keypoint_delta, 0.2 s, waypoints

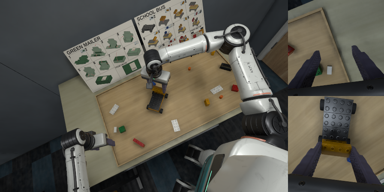R -47 713 354, 0 100 0, -92 0 39, 63. L -324 718 61, 0 100 0, -98 0 -22, 73. Base. Camera 811, -16 90 40, 98 17 0

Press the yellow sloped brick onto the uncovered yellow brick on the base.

R505500498491500507508500494 L500500500 B500500500
